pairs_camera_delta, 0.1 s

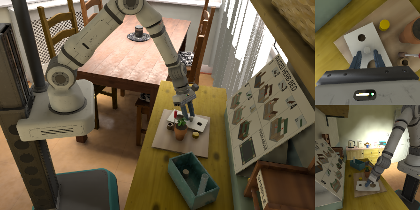R 152 53 1172, 28 92 26, -70 38 -60, 33. Camera 761, 6 -81 -58

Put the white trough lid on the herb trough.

position x=+7 y=+6 z=-5 rotation rx=+0.0 ry=+0.0 rz=-0.1
